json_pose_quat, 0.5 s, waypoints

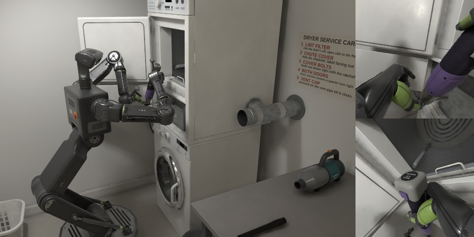R 489 53 428, -5 95 -32, 100 4 -5, 25, tips 15 23 124, 20 63 125, 4 64 125, -13 71 121, -28 66 109. L 442 126 269, 82 14 -55, -11 -91 -40, 42, tips 14 -7 124, 15 -84 126, 6 -44 74, -10 -41 66, -22 -39 60. Base. Camera -516 -1725 914, 52 77 -36, 83 -56 -1
{"right": {"position": [0.489, 0.053, 0.428], "rotation": [0.434, -0.573, -0.576, -0.389], "gripper": 0.025, "thumb": [0.015, 0.023, 0.124], "index": [0.020, 0.063, 0.125], "middle": [0.004, 0.064, 0.125], "ring": [-0.013, 0.071, 0.121], "little": [-0.028, 0.066, 0.109]}, "left": {"position": [0.442, 0.126, 0.269], "rotation": [0.157, -0.870, 0.144, -0.446], "gripper": 0.042, "thumb": [0.014, -0.007, 0.124], "index": [0.015, -0.084, 0.126], "middle": [0.006, -0.044, 0.074], "ring": [-0.010, -0.041, 0.066], "little": [-0.022, -0.039, 0.060]}, "base": [0.000, 0.000, 0.000]}

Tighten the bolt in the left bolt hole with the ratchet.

{"right": {"position": [0.448, -0.012, 0.430], "rotation": [0.345, -0.623, -0.611, -0.346], "gripper": 0.000, "thumb": [0.017, 0.041, 0.119], "index": [0.020, 0.057, 0.123], "middle": [0.004, 0.056, 0.124], "ring": [-0.012, 0.068, 0.121], "little": [-0.025, 0.064, 0.108]}, "left": {"position": [0.402, 0.117, 0.296], "rotation": [0.157, -0.870, 0.144, -0.445], "gripper": 0.039, "thumb": [0.015, -0.009, 0.124], "middle": [0.007, -0.044, 0.074], "little": [-0.021, -0.039, 0.059]}}
